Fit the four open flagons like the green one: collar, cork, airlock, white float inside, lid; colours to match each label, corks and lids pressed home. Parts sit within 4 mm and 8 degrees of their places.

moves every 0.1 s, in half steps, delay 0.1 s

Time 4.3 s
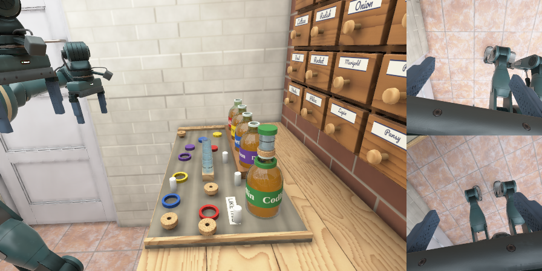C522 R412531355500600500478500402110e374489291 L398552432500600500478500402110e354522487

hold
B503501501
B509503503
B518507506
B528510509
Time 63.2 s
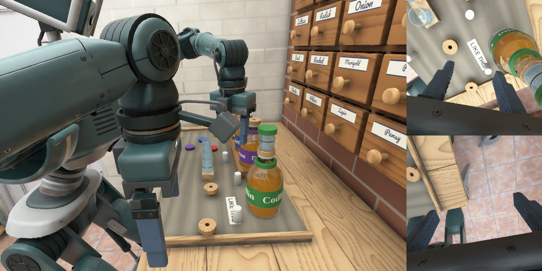C522 R486555306500600500501500400110e438520252 L515560380500600500581500441058e490496450

L469540445498462499500
L468544444497462501500
L468548444499462502500
L468552444500462500500
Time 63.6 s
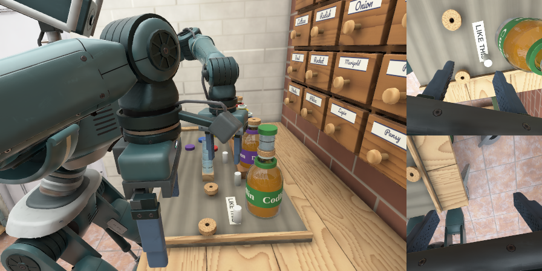C522 R486555306500600500501500400110e438520252 L508570368500600500594500466058e491498439

L469560445498462499500
L469566445498462499500
L471572447498468499500e499526437
L470572451500476500500e497530440
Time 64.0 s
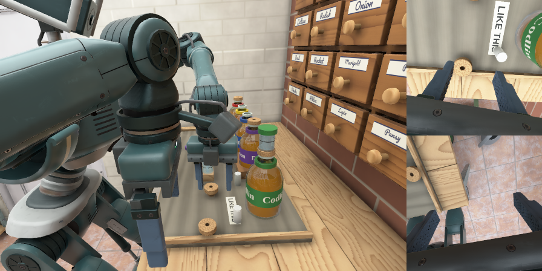C522 R486555306500600500501500400110e438520252 L501584357500600500600500492058e491503426

L479556464500486500500e497526454
L486538478
L495516489
hold
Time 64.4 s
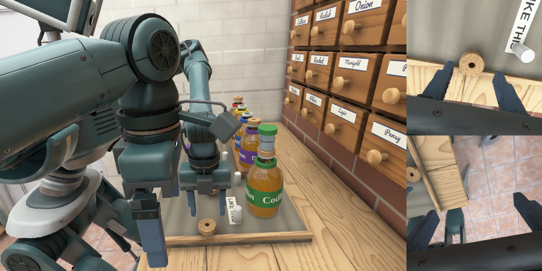C522 R486555306500600500501500400110e438520252 L498592351500600501600500498058e491507419

L500500500
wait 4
L501500503
hold
hold
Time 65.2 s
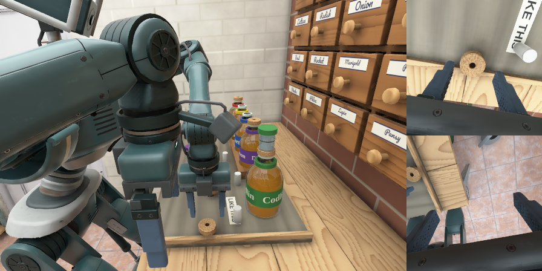C522 R486555306500600500501500400110e438520252 L498592352500600500600500498058e491507419

hold
L498516499
L498530499
L498536499
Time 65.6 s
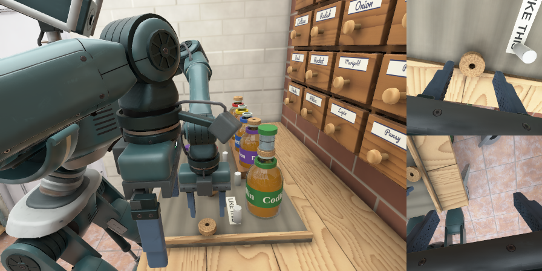C522 R486555306500600500501500400110e438520252 L497595352500600500600500498058e491509419

L498534499
L500530500
L500524500e505522503
hold
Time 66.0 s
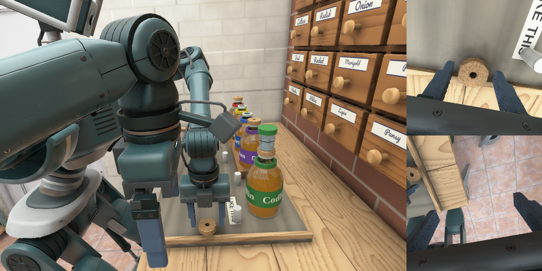C522 R486555306500600500501500400110e438520252 L497602351500600500600500498058e492513418

L500504500
hold
L500500500500500500480
hold
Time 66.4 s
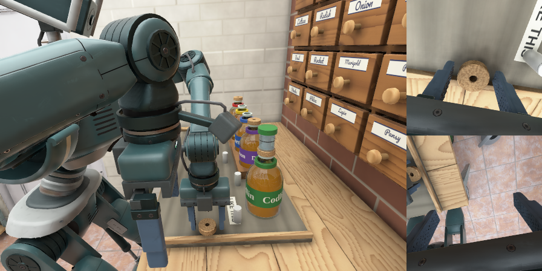C522 R486555306500600500501500400110e438520252 L497603351500600500600500498052e492514418

hold
hold
hold
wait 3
L502482501
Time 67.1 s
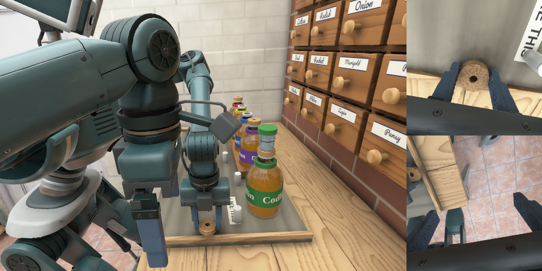C522 R486555306500600500501500400110e438520252 L497602351500600500600500498043e492514418

L503460507500500500504
L511442527500504500500
L519432547500508500500
L528428562500514500500
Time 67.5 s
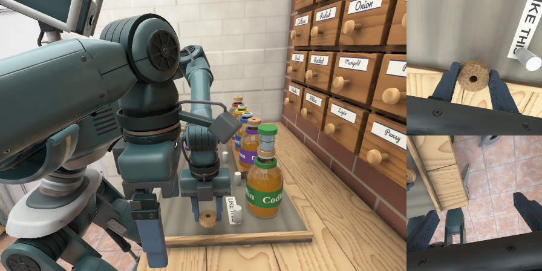C522 R486555306500600500501500400110e438520252 L499593355501600500600499496043e492507425

L529428571502522501490
L531432576502528501500
L531434579502532501500
L533438580502532501500
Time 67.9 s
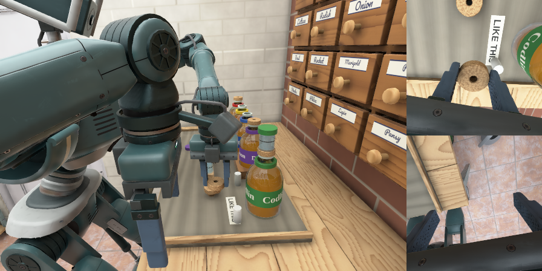C522 R486555306500600500501500400110e438520252 L506578370501600500598499479043e492500443

L534440581502532501500
L535444584500532500500
L535446584500534500500
L535448587502536501500e476488568
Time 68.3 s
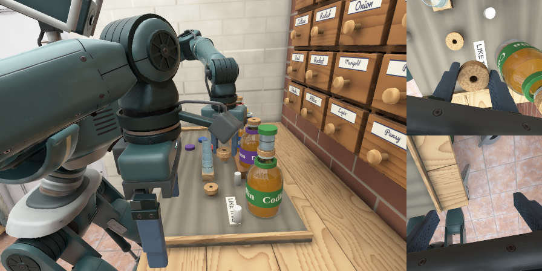C522 R486555306500600500501500400110e438520252 L513565388500600499590500456043e488497460

L537450588502536501500
L536456590502536501500
L538458591501536498500
L538462591501536498500
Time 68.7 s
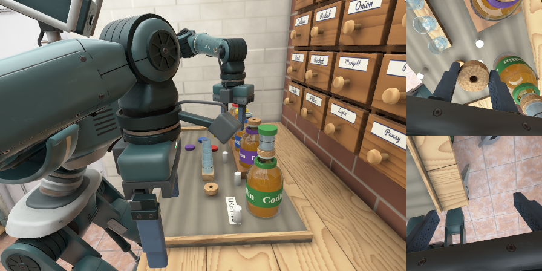C522 R486555306500600500501500400110e438520252 L521555407500600500575500434043e483497473

L538468591502536501500
L538474593502536501500
L538480593503538499500e478504536
L538488591501538498500
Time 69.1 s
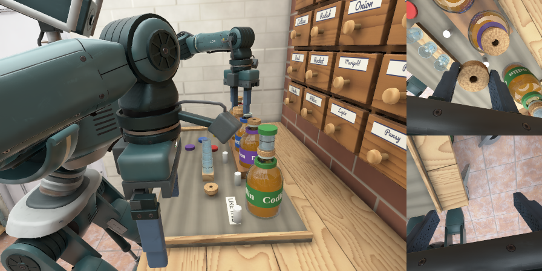C522 R486555306500600500501500400110e438520252 L530548429500600500551500414043e479499483

L536496590501536498500
L534506588502532501500
L532512582502526501500
L525514560500516500500
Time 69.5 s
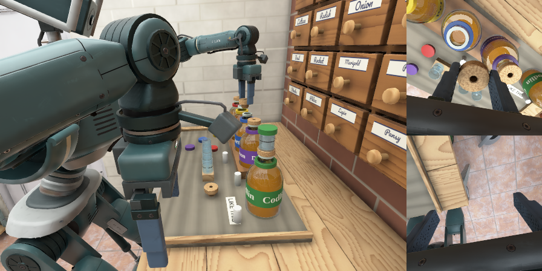C522 R486555306500600500501500400110e438520252 L537548445500600500532500405043e476503489

L516512537501506498500
L508506517
hold
hold
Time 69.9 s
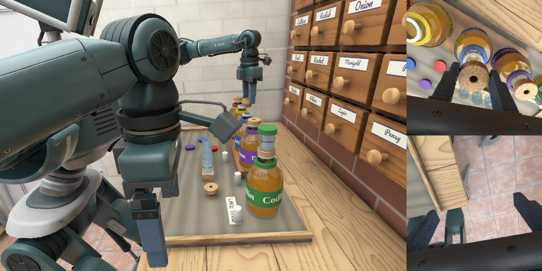C522 R486555306500600500501500400110e438520252 L540550452500600500528500404043e476504490

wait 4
L499500497
hold
hold
hold
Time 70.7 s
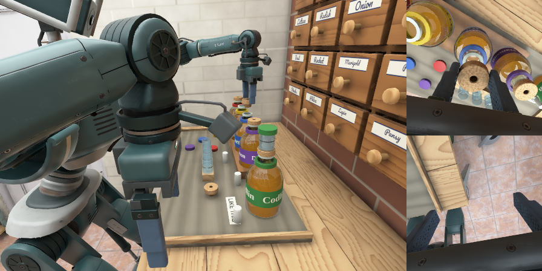C522 R486555306500600500501500400110e438520252 L540550452500600500528500404043e476504490

L498520499
L496536499
L497538501
L500530500
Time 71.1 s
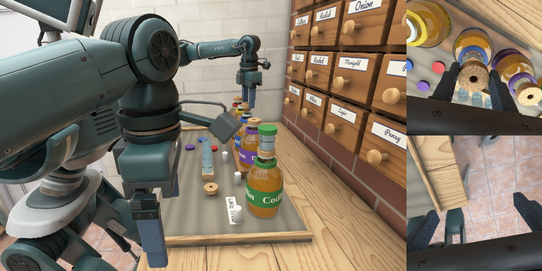C522 R486555306500600500501500400110e438520252 L539556452500600500528500404043e476506491

L500526500
L500524500
L498518499
hold
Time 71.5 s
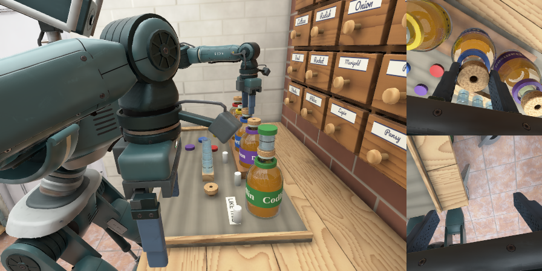C522 R486555306500600500501500400110e438520252 L540560452501600500528500404043e476508492

hold
L499512497
L499522497
L498530499
L498534499e502506501
